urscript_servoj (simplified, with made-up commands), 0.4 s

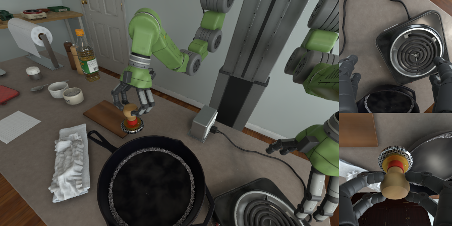R joints 6 4 52 76 128 141 29, 597 -243 173, 38 1 -93, -2 100 0, 32, tips 19 -25 131, 18 23 131, -18 23 130, -18 -24 131. L joints 2 10 81 25 110 159 -44, 569 215 190, 0 0 -100, 89 46 0, 126, tips 18 74 147, 18 -74 147, -18 -74 147, -18 74 147. Torso joints 787. Base. Camera 871 50 523, -66 -36 -67, -52 85 6
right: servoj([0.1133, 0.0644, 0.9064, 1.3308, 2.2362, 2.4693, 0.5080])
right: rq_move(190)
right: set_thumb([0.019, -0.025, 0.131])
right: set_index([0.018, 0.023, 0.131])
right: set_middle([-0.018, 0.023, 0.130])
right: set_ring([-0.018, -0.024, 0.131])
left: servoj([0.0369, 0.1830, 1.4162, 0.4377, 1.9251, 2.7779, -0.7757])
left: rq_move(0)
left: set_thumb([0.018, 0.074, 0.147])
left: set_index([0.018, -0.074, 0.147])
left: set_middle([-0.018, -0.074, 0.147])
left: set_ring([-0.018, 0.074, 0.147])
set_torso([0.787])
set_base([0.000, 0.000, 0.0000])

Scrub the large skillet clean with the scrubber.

right: servoj([0.3352, -0.0652, 0.9880, 1.3862, 2.2726, 2.5288, 0.2860])
right: rq_move(219)
right: set_thumb([0.018, -0.005, 0.120])
right: set_index([0.018, -0.007, 0.111])
right: set_middle([-0.018, -0.006, 0.111])
right: set_ring([-0.018, 0.006, 0.112])
left: servoj([0.0372, 0.1826, 1.4143, 0.4401, 1.9259, 2.7763, -0.7749])
set_base([0.000, 0.000, -0.0004])
